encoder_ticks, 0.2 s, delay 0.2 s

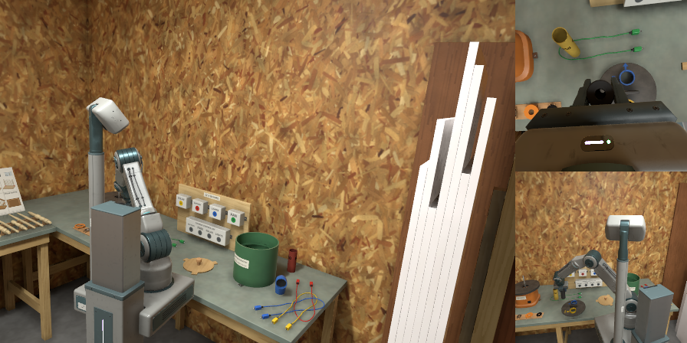R joints -67 35 -19 95 -25 41 83, 490 411 180, 49 -10 -87, -21 -98 0, 36. Torso joints 479. Base. Camera -1052 -821 892, 91 34 -22, 37 -93 8
1288,2447,1837,3130,1758,2510,2987,36,479,0,0,2048

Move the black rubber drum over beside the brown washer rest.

1277,2622,1867,2917,1793,2567,3015,34,480,0,0,2048
